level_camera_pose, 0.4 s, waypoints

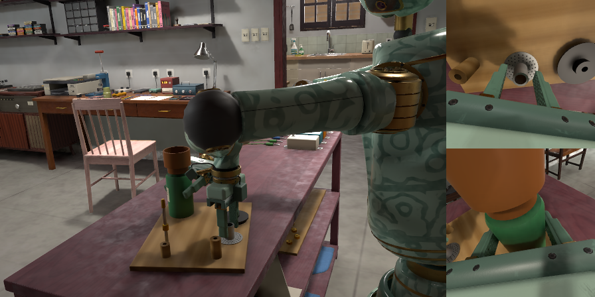R -143 391 990, -65 34 -68, -73 1 69, 69. L -9 434 843, 0 100 -1, 47 1 88, 44. Base. Camera 476, -1 27 96, 100 5 0
R464598497435534432427501569069 L498609461500600499547501588044 B500500500

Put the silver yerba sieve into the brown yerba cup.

R464598498435534432428501569064 L498609461500600499547501588018
